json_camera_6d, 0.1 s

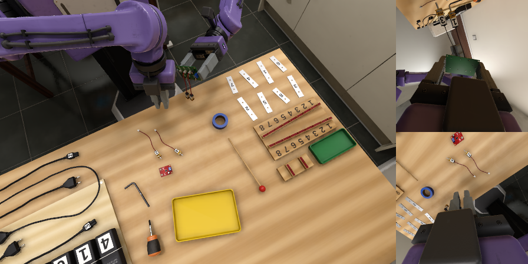R -98 -81 530, 2 51 86, -100 0 3, 12. L -18 -170 552, -52 81 -27, 73 27 -63, 74. Camera 634, -3 -33 -95
{"right": {"position": [-0.098, -0.081, 0.530], "rotation": [-0.020, 0.857, -0.514, -1.000, -0.004, 0.031], "gripper": 0.012}, "left": {"position": [-0.018, -0.170, 0.552], "rotation": [0.438, 0.523, 0.731, 0.731, 0.266, -0.628], "gripper": 0.074}}

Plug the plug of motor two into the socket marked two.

{"right": {"position": [-0.128, -0.062, 0.554], "rotation": [0.283, 0.813, -0.508, -0.955, 0.288, -0.071], "gripper": 0.012}, "left": {"position": [-0.018, -0.169, 0.552], "rotation": [0.734, 0.584, 0.348, 0.434, -0.009, -0.901], "gripper": 0.064}}
